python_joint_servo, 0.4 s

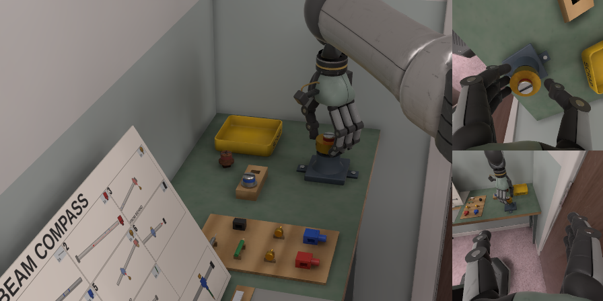R joints -5 55 43 137 -80 8 173, 464 -297 296, 65 58 -50, 68 -74 2, 126, tips 0 -75 145, 23 74 147, 0 74 147, -23 74 147. L joints 94 0 -110 46 -78 16 -31, 660 54 77, 0 1 -100, 98 22 0, 58, tips 0 38 145, 23 -36 146, 0 -38 147, -23 -36 146. Torso joints 706. Base. Camera -457 796 778, 80 -37 -48, -43 -90 -2
right.servo_j([-0.079, 0.967, 0.759, 2.389, -1.389, 0.138, 3.013])
right.gripper.move(0.126)
right.move_thumb(0.000, -0.075, 0.145)
right.move_index(0.023, 0.074, 0.147)
right.move_middle(0.000, 0.074, 0.147)
right.move_ring(-0.023, 0.074, 0.147)
left.servo_j([1.639, -0.001, -1.925, 0.797, -1.362, 0.287, -0.533])
left.gripper.move(0.058)
left.move_thumb(0.000, 0.038, 0.145)
left.move_index(0.023, -0.036, 0.146)
left.move_middle(0.000, -0.038, 0.147)
left.move_ring(-0.023, -0.036, 0.146)
torso.move(0.706)
base.move(0.000, 0.000, 0.000)

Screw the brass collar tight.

right.servo_j([-0.075, 0.971, 0.759, 2.389, -1.390, 0.141, 3.018])
left.servo_j([1.628, 0.005, -1.885, 0.787, -1.389, 0.256, 0.377])
left.gripper.move(0.057)
left.move_middle(0.000, -0.037, 0.147)
torso.move(0.703)
